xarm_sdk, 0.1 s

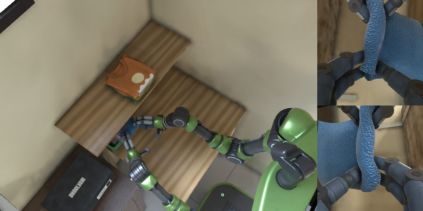R 692 -16 1004, 84 53 -8, 9 0 100, 9, tips 0 -16 145, 12 10 148, -12 9 147. L 693 69 1004, 84 -54 -8, -9 0 -100, 5, tips 0 11 146, 12 -12 148, -12 -10 148. Base. Camera 190 402 2493, 28 -34 -90, -82 -58 -4
right.set_servo_cartesian([692.5, -16.2, 1003.7, 94.4, -2.9, 121.9])
right.set_gripper_position(60)
right.move_thumb(0.0, -16.2, 145.2)
right.move_index(11.5, 10.0, 148.0)
right.move_middle(-11.5, 9.4, 147.3)
left.set_servo_cartesian([693.1, 69.4, 1003.9, -94.6, -2.9, -122.3])
left.set_gripper_position(35)
left.move_thumb(0.0, 11.1, 145.6)
left.move_index(11.5, -11.9, 147.8)
left.move_middle(-11.5, -10.5, 147.9)
base.move(0.0, 0.0, 0.0)

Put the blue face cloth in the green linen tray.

right.set_servo_cartesian([734.8, -17.5, 999.2, 91.9, -1.2, 122.0])
right.set_gripper_position(0)
right.move_thumb(0.0, -2.2, 140.0)
right.move_index(11.5, -3.5, 142.6)
right.move_middle(-11.5, -2.9, 142.0)
left.set_servo_cartesian([734.9, 70.1, 998.5, -91.5, -0.9, -121.9])
left.set_gripper_position(0)
left.move_thumb(0.0, -4.6, 139.1)
left.move_index(11.5, 2.2, 141.8)
left.move_middle(-11.5, 2.8, 142.2)
